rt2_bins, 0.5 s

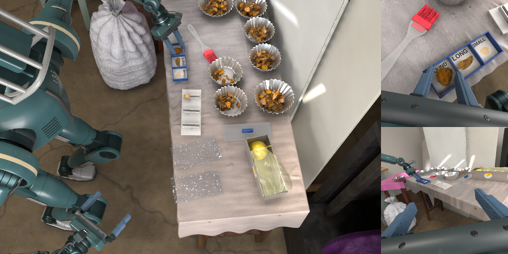R 340 -237 150, 46 89 -7, 89 -46 7, 110. L 409 460 27, 49 -28 -83, -49 -87 0, 39. Base. Camera 620 -572 1471, -6 43 -90, 99 17 1

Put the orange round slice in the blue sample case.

0 128 128 128 128 128 128 0 132 115 147 129 128 137 165 128 128 128
